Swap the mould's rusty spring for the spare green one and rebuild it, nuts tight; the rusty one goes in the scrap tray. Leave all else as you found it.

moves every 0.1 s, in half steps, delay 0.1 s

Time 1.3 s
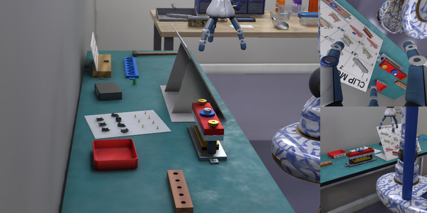C520 R545594661501600500523500403142t500418647i571541647m429541647e623534638

hold
R503502490500514500500t500506500i495497500m505497500
R507502475500534500500t500512500i490494500m510494500
R510504455500562500500t500511500i490494500m510494500
R513508437500586500500t500509499i491495499m509495499
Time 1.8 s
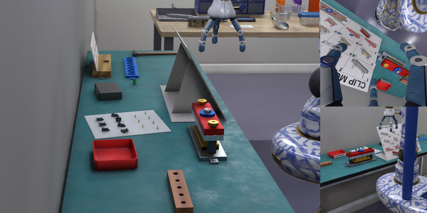C520 R547595656501600500498500400126t500429647i562535647m438535647e626534637

R514512427500600500500t500506500i491495500m509495500
R513512423500606500500t500505500i490495500m510495500
R511512422498608499500t500506500i490494500m510494500
R506514423498608501500t500507500i490494500m510494500
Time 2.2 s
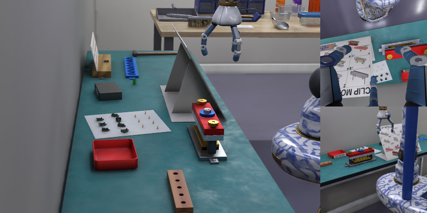C520 R549597639501600501428501430104t500436647i550529647m450529647e630534634

R504516422498610501500t500508500i490494500m510494500
R500518423498610499500t500508500i490494500m510494500
R496520424498608499500t500508500i490494500m510494500
R491520425498608499500t500508500i490494500m510494500
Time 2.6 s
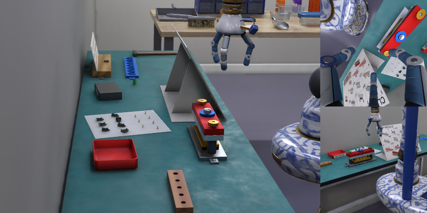C520 R549602621501600501401501514076t500447647i537522647m463521647e630534633

R489522425498610501500t500509500i489494500m511494500
R485524425498608501500t500510500i490494500m510494500
R483524427498608501500t500512500i495497500m505497500
R478526428498608501500t500512500i496498500m504498500
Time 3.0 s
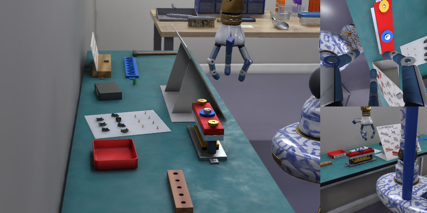C520 R546607606500600501434500575054t500458647i528516647m472516647e623534633

R476526429498610499500t500512500
R473528431498610499500t500506498i490494497m510494497
R473528431498608501500t500518493i474485487m526485487
R475526431499608502500t500503499i498498499m503499499
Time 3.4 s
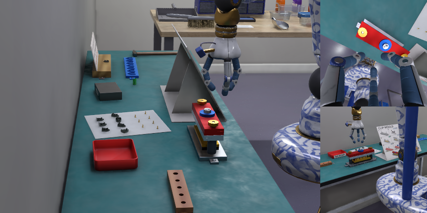C520 R540613589501600500519500598018t500476643i512507641m488507641e610536631

R477530434499600502500t500498502i509505503m492505503
R477538438498584501500t500493504
R485538457498556501500i508505503
R491536481
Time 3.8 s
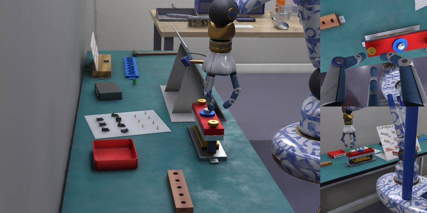C520 R536621578500600500566500575042t500470647i525514647m476514646e600540626

R499524496500506500500e487504503
R500510500
Rm499500500
hold
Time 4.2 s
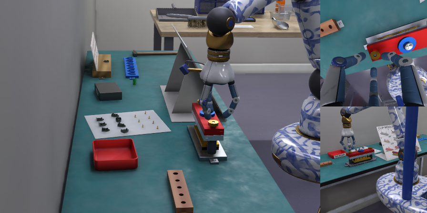C520 R536624578500600500567500574043t500470647i525515647m475515646e598540626

hold
hold
R499514504t500501500i499500500
R498528508t500506498i493496498m507496498
R496532507t500502500i499499500m502499500
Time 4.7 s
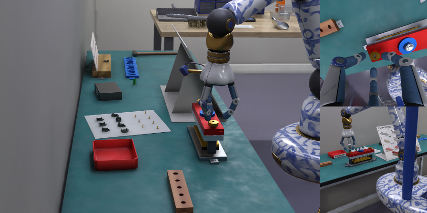C520 R536627578500600500567500574040t500472646i524514646m476514646e598541626

R499528504t500506498i493495497m507496497
R499518502t500499501i502501501m498501501
R500506500499500502500
Rt500497501
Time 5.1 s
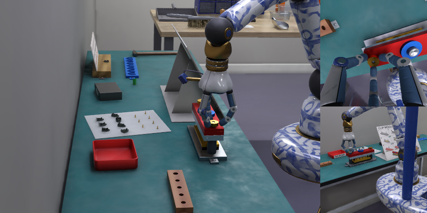C520 R535631579500600500567500574035t500474646i522512646m478513646e597541626

hold
Rt500503500i497499500m502499500
Rt500505500i495497500m504498500
Rt500505500
Rt500505500i496498500m504498500
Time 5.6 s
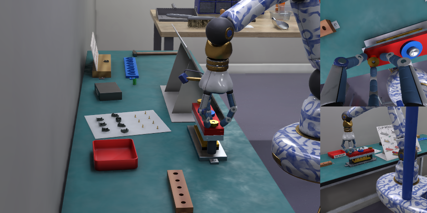C520 R535631579500600500567500574031t500476647i520512647m479512646e597541626

Rt500502499i498499499m502499499
Rt500506498i492496497m507496497
Rt500509496i488493494m511494495
Rt500507497i491494495m508495496
R502498501500492500500t500508497i490494495m509495496
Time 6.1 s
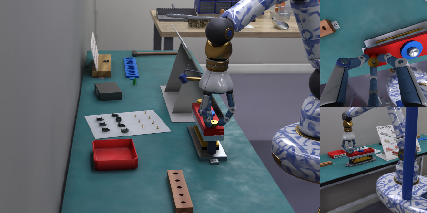C520 R535631579500600500567500574024t500480646i517509646m482510646e597541626

R502498501500458500500
R500498500500420500500m510495495
R500498500500396500500t500510496i488493494m511494495
R500498500502384501500t500511495i487492493m513493494e489504518
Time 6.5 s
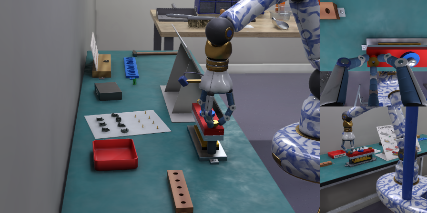C520 R535631579500600500522500598023t500480646i516510646m482510645e596541627

R502498501502380501500t500512495i486492493m514493493
R501498502500380500500
R499498502500380500500i486492492
R499498502500380500500e484506521
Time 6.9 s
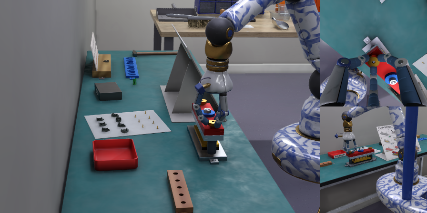C520 R535631579500600500437500577023t500480646i517509646m483510645e593542631

R499500502502380501500
R499500502502380501500
R499498502500382500500e481510524
R499498502500380500500
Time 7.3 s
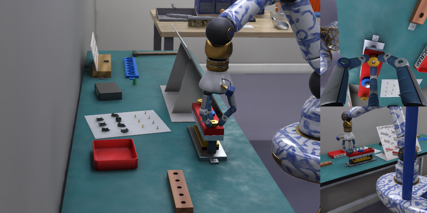C520 R536631579500600500400500499023t500480646i517509646m483510645e589544635

R499500502500380500500
R499500502502380501500e474518528
R499498502502380501500
R499500502500382500500
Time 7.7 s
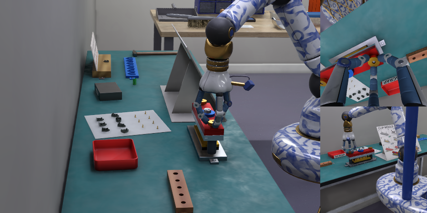C520 R536630579500600500447500415023t500481646i517510646m483510645e584548641

R499500502500380500500e469526531
R498500499500380500500
R498500499500380500500
R500498500499382502500e465532528
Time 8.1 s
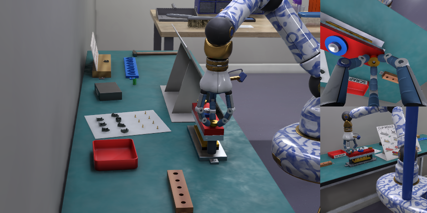C520 R536630579500600500523500403023t500481646i517510646m483510645e577553647

R500498500501382502500
R500500500502380501500
R500500500502382501500e466542520
R500500500500380500500
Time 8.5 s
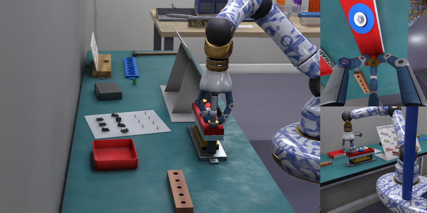C520 R535630579500600500590500457023t500481646i516510646m483510645e570561652

R500498500500380500500
R500498500500382500500i486491493m514491493e470542512
R502500501502380501500
R502500501502390501500
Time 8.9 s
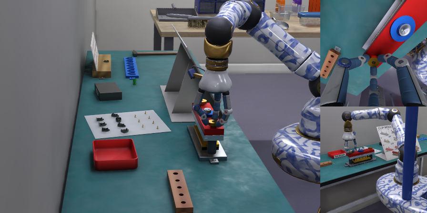C520 R535630579500600500585500553023t500480646i516509646m482509646e563571655

R502500501500430500500e482528505
R502500501500474500500
hold
hold
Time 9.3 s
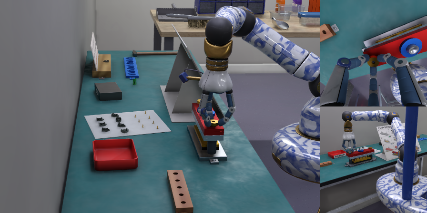C520 R535630579500600500572500569023t500480646i516509646m482509646e561574656

R499500502500502500500t500509496i490495495m511494495
R500500500500508500500t500503499i496498499m504498499
R502500501500524500500t500499500i501500500m499500500
R502500501500544500500t500499500i501501500m499500500
R500500500500576500500t500498500i501502500m498500500
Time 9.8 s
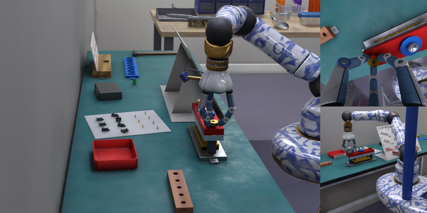C520 R536630579500600500580500560025t500479647i518508646m482510646e563572656

R500500500498604499500t500498500i501502500m498501500e523466492
R500498500498616499500t500498500m498501500
R500498500498620499500
R501498498498620499500t500499500i502501500e529460483
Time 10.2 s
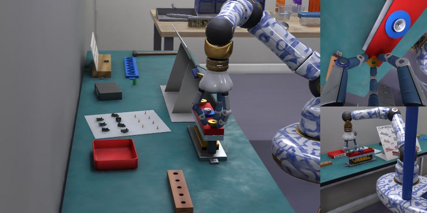C520 R535630579500600500599500487030t500476647i519510646m479511646e569563653

R501500498499620498500t500499500i502502500
R500500500501618498500t500499500
R500498500500618500500t500499500i502501500m499501500e533464476
R500498500498620499500
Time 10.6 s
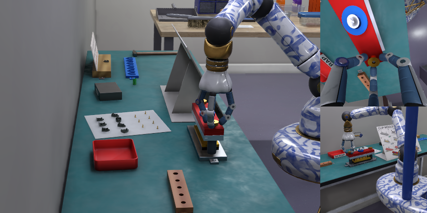C520 R536630579500600500552500414033t500475647i521512646m479512646e576555648

R500500500498620499500
R500500500500618500500e532472473
R500498500500620500500
R500498500498618499500
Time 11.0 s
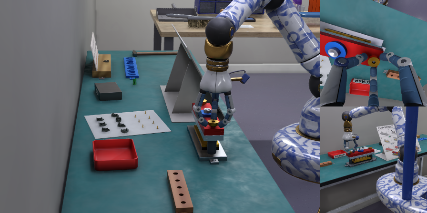C520 R536631579500600500465500406034t500475647i522512646m478513646e583549642

R500498500498618499500
R500500500498618499500e523484477
R500500500498618499500
R502500501501618498500
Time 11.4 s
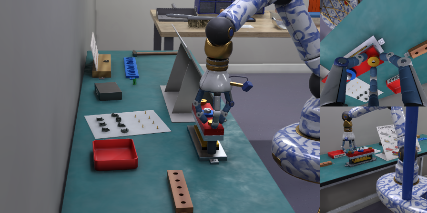C520 R535630579500600500402500479034t500475647i522512646m478513646e589545637

R500498500500620500500
R500498500498620499500e517492482
R502500501498618499500
R500500500500620500500
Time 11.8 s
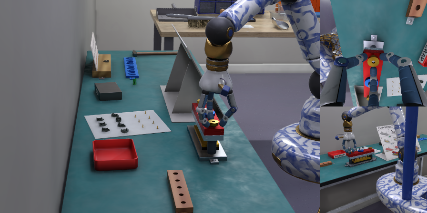C520 R536630579500600500416500554035t500475647i522512646m478513646e592543632

R500500500500620500500
R500498500498620499500
R500500500498618499500e509496490
R500500500500620500500
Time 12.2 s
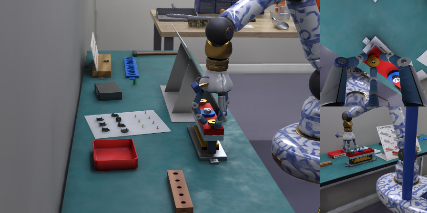C520 R536630579500600499490501599035t500475647i522512646m478513646e595542628

R499500502500612500500
R500498500500568500500
R500500500500526500500
R500500500
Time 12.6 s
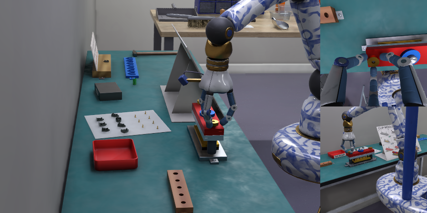C520 R535630579500600500552500586035t500475647i522512646m478513646e597541627

hold
Rt500503500i498499500m502499500
R500500500500498500500t500505500i496498500m504498500
R500500500500488500500
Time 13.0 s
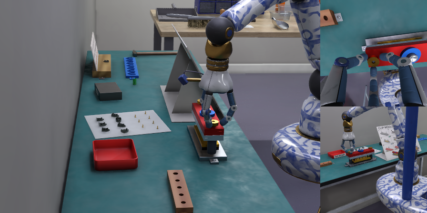C520 R535630579499600500551500586029t500478647i520511646m480511646e597541627

R500500500500448500500t500501500i499500500m501499500
R500500500500408500500t500504498i495498498m504498498
R500500500502388501500t500507497i491495496m509495496e487504517
R502498501502382501500t500511495i487492493m513493493
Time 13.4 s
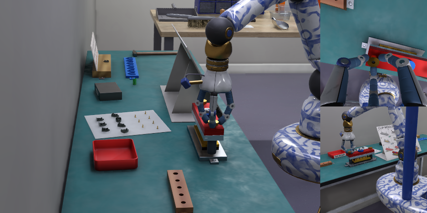C520 R535631579500600500497500600025t500480646i517511646m482510646e595542628

R501498502500380500500t500512495i487492493m514492493
R500498500500382500500i486492493
R500498500500380500500t500512495e484506521
R499498502502380501500
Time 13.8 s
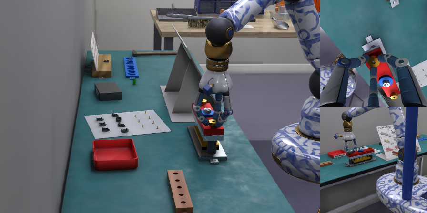C520 R536630579500600500414500550023t500481646i517510645m483510645e592543632

R499498502502380501500m514492493
R499498502500380500500e481510524
R499498502500380500500
R499498502500382500500
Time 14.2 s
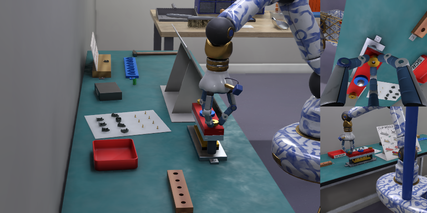C520 R536630579500600500407500464023t500481646i517509645m483510645e588545637

R500498500502380501500e474518528
R499498502502380501500
R499498502500382500500
R500500500500382500500e469526531
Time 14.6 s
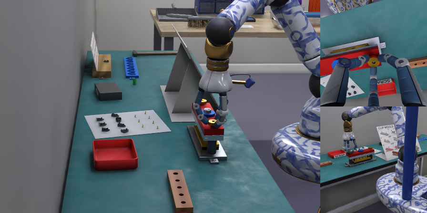C520 R536630579500600500460500409023t500481646i517510646m483510645e583549643

R500500500500382500500
R498498499500380500500
R500498500502382501500e464534525
R500498500502382501500
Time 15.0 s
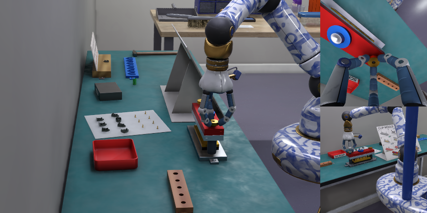C520 R536630579500600500546500411023t500481646i516510645m482510646e575556649

R500500500500382500500
R501500498500380500500
R501498498500382500500e466542518
R500498500500382500500
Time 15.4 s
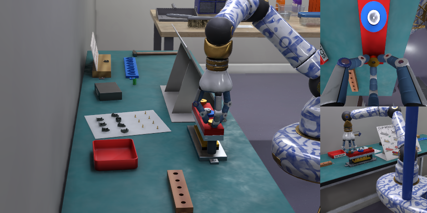C520 R535630579500600500600500491023t500481646i517510645m482510646e568564653

R502500501500380500500
R502498499499380502500e470544511
R502498499500380500500
R502498501500388500500
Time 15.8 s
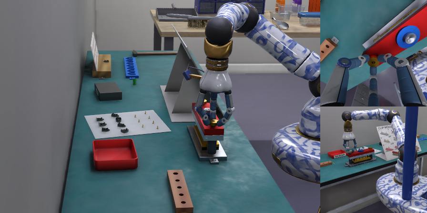C520 R535630579500600500577500564023t500481646i516509645m482509646e562573656

R502498501500430500500
R502500501500474500500
hold
hold
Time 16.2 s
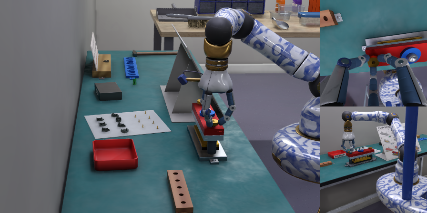C520 R535630579500600499553500585023t500481646i516509645m482509646e560576656

R502498501500502500500t500506497i494496497m507496496
R502498501500512500500t500501500i499500500m501500500
R502500501500546500500t500499500i501501500m499500500e507488498
R502500501500584500500t500499500i501501500m499501500
R502500501500608500500t500498500i501501500m498501500
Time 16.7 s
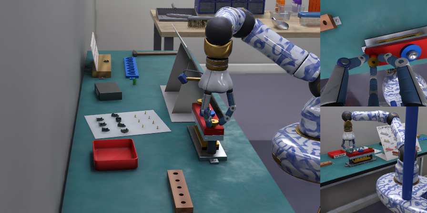C520 R536630579500600500578500563027t500479647i519510646m481510646e562573656

R500498500500616500500t500498500i501501500m498501500e525460490
R500498500501620498500m498500500
R500500500499620498500t500499499m499500500
R500500500498620499500t500498500i501501500e531460486
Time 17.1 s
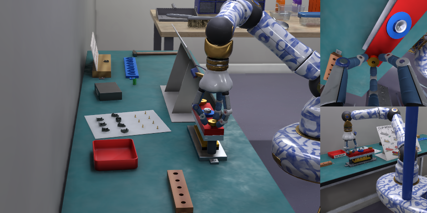C520 R536630579500600500600500490030t500477647i520511646m479511646e568564653

R500498500500618500500i502501500m499501500
R500498500500620500500i502501500
R500500500500620500500e533464478
R500500500498618499500i501501500
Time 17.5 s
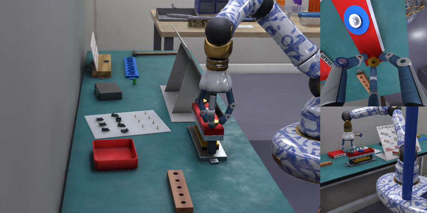C520 R536630579500600500545500411033t500475647i521512646m478512646e575555649

R501500498498620499500
R500498500500618500500e530472473
R500498500500618500500
R500500500498618499500
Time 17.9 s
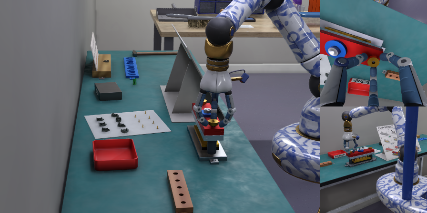C520 R535630579500600500459500409034t500475647i522513646m478512646e583549643

R502498501498620499500
R500498500500618500500e523486475
R500500500500618500500
R500500500498620499500
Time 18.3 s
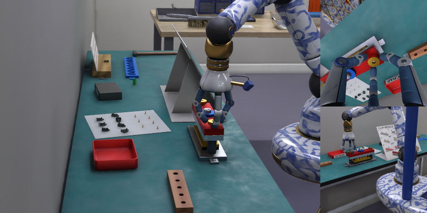C520 R536630579500600500406500465034t500475647i522513646m478512646e588545637

R500498500498620499500
R500498500498618499500
R500500500500618500500e512494485
R500500500500620500500
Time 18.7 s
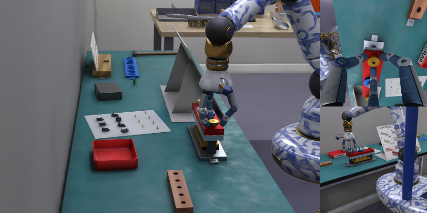C520 R536630579500600500414500551034t500475647i522513646m478512646e592543632

R499500502498618499500
R502498501498618499500
R500498500500620500500
R498500499500620500500
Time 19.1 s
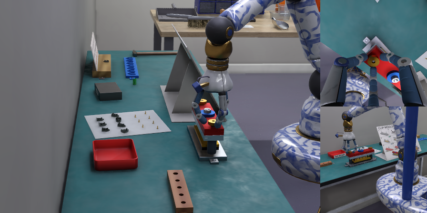C520 R536630579500600500487500599034t500475647i522513646m478512646e595542628

R500500500498610499500
R502500501498568499500
R500500500500524500500
R500500500
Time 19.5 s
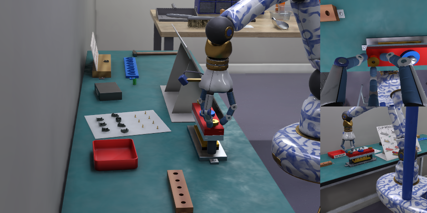C520 R536630579500600499548501587034t500475647i522513646m478512646e597541626

hold
Rt500503500i498499500m502500500
Rt500505500i497498501m503499501
R500500500500490500500e494502507
R500500500500450500500i496498500m503498500e491502512
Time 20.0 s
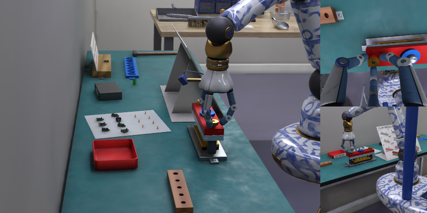C520 R536630579500600500548501588030t500478647i520512647m480512647e597541627

R499500502502408501500t500503499i496498498m503498498
R500498500502386501500t500507496i491495495m509495495
R500498500500380500500t500512494i487492492m514493492
R500498500500382500500i487490492e487506519
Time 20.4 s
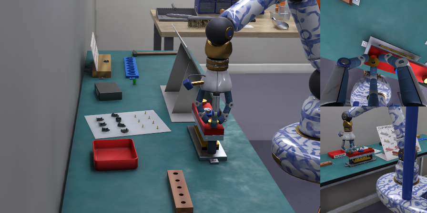C520 R535630579500600500481500598024t500480646i517511646m482510645e595542629

R502498501500382500500i488490493m512493494
R500498500500380500500i489490493
R502498501500382500500t500511495
R502498501500380500500e482508522
